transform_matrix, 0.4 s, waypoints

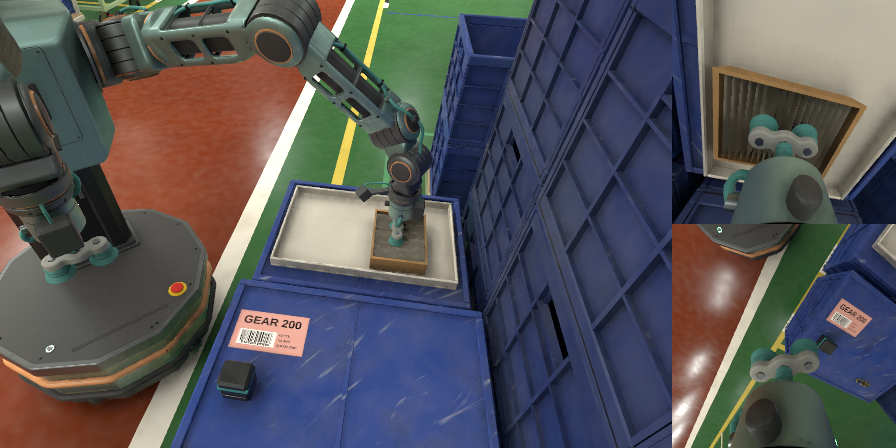R 515 35 758, 0 0 -100, 0 100 0, 40. L 522 588 505, 0 -1 -100, -71 70 -1, 40. Camera 950 86 1137, -58 44 -69, 59 81 3
right matrix: -1.000 0.000 0.001 0.515 0.000 1.000 0.001 0.035 -0.001 0.001 -1.000 0.758; gripper: 0.040
left matrix: -0.703 -0.711 0.004 0.522 -0.711 0.703 -0.007 0.588 0.002 -0.008 -1.000 0.505; gripper: 0.040

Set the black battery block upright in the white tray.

right matrix: -1.000 -0.001 0.000 0.511 -0.001 1.000 0.000 0.012 0.000 0.000 -1.000 0.760
left matrix: -0.746 -0.665 0.008 0.526 -0.666 0.746 -0.004 0.572 -0.003 -0.009 -1.000 0.590
